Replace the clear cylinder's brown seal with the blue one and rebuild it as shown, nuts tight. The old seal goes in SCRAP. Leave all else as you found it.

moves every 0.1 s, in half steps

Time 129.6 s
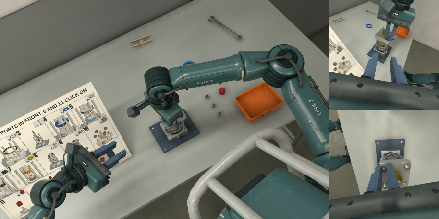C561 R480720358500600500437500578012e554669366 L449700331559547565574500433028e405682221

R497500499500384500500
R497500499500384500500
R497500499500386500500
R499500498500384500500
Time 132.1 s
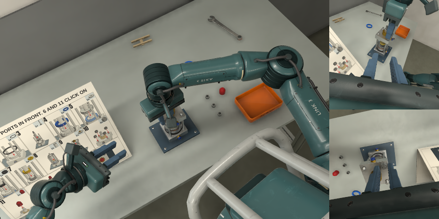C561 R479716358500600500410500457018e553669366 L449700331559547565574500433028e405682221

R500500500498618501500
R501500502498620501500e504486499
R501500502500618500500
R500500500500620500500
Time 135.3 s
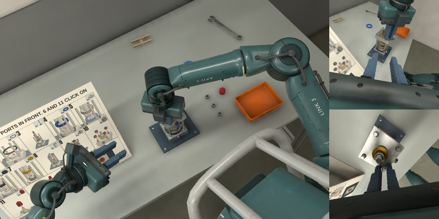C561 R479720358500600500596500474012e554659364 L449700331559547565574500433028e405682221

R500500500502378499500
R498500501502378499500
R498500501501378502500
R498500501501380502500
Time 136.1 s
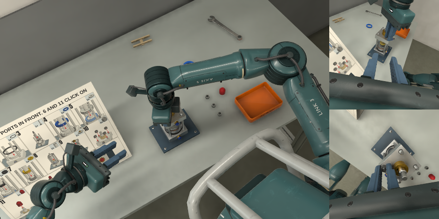C561 R480720358500600500499500600012e554665366 L449700331559547565574500433028e405682221

R497500499501378502500
R497500499503378501500
R497500499503378501500
R497500499500378500500
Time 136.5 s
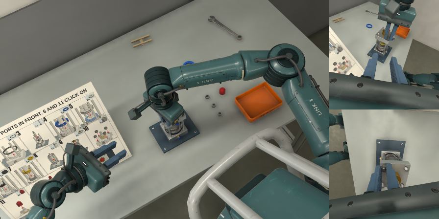C561 R479720358500600500429500571012e554667366 L449700331559547565574500433028e405682221

R497500499500378500500
R499500498500378500500
R499500498500378500500
R499500498500378500500
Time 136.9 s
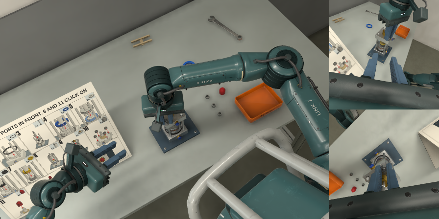C561 R479720358500600500400500492012e553670367 L449700331559547565574500433028e405682221

R499500498502378499500
R499500498503378501500
R499500498500380500500
R499500498500386500500
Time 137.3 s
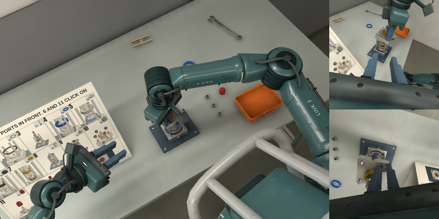C561 R479720358500600500451500413012e553672367 L449700331559547565574500433028e405682221

R499500498500426500500
R499500498500470500500
hold
hold
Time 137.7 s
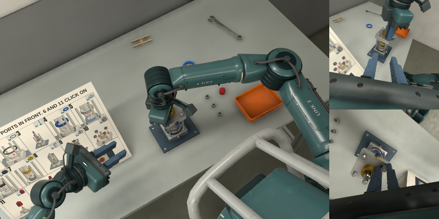C561 R479720358500600500472500404012e553672367 L449700331559547565574500433028e405682221

R500500500500502500515
R500500500500502500506
R500500500
hold
R500498500
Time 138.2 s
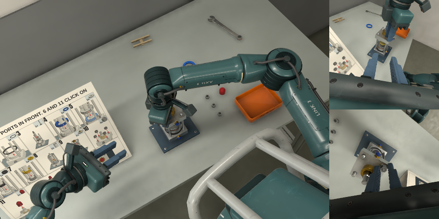C561 R479720358500600500471500404018e553672367 L449700331559547565574500433028e405682221

R500488500500510500500e499486498
R499476498500524500500
R500480500500562500500
R500492500498596501500
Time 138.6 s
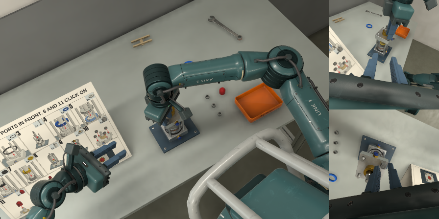C561 R479716358500600500452500412018e553669366 L449700331559547565574500433028e405682221

R501500502498614501500
R500502500500618500500
R500500500500620500500
R500500500498620501500
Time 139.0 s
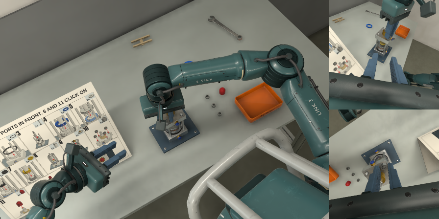C561 R479716358500600501401500488018e553668366 L449700331559547565574500433028e405682221

R500500500498620501500e501486497
R500500500498620501500
R500500500498620501500
R500500500498620501500
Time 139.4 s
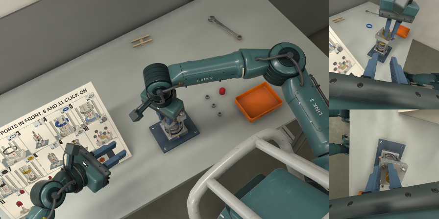C561 R479716358500600500426500567018e554666366 L449700331559547565574500433028e405682221

R500500500500620500500
R500500500500618500500
R500500500498618501500
R500500500498618501500e503478495
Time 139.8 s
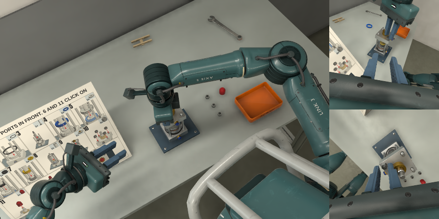C561 R479716358500600500502500600018e554664365 L449700331559547565574500433028e405682221

R501500502500620500500
R500500500500620500500
R500500500498620501500
R500500500498620501500
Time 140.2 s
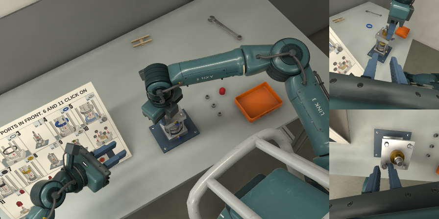C561 R479716358500600500577500564018e554660364 L449700331559547565574500433028e405682221

R500498500498620501500
R499498498498618501500
R500500500499620498500
R500502500500620500500
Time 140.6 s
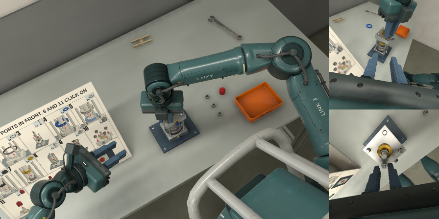C561 R479716358500600500599500484018e554656363 L449700331559547565574500433028e405682221

R500514500500620500500
R500522500498612501500
R500518500498572501500
R500508500500530500500
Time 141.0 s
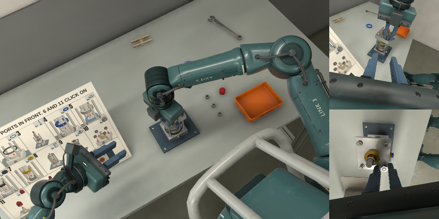C561 R479720358500600500569500428018e553654362 L449700331559547565574500433028e405682221

hold
hold
R500500500500500500482
hold
hold
